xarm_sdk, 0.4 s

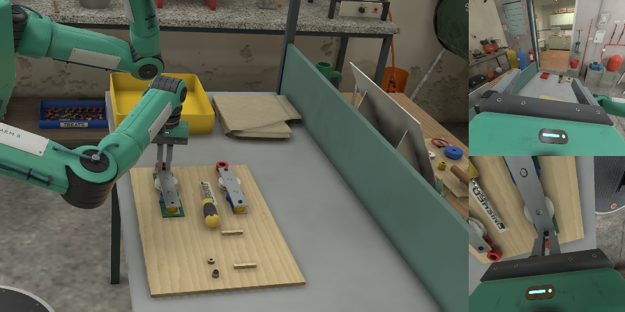R 528 171 893, 0 1 -100, -98 -21 -1, 9. L 521 144 1378, 68 -73 -7, -73 -65 -22, 110. Camera 788 -1147 1665, -5 88 -48, 99 12 11
right.set_servo_cartesian([528.2, 170.9, 893.4, -179.7, 0.5, -77.9])
right.set_gripper_position(70)
left.set_servo_cartesian([521.3, 144.2, 1377.9, -107.7, -76.6, -120.0])
left.set_gripper_position(850)

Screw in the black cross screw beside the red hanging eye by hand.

right.set_servo_cartesian([527.8, 170.5, 890.6, -180.4, 0.4, -83.4])
right.set_gripper_position(186)
left.set_servo_cartesian([521.5, 144.0, 1377.8, -107.7, -76.5, -120.0])
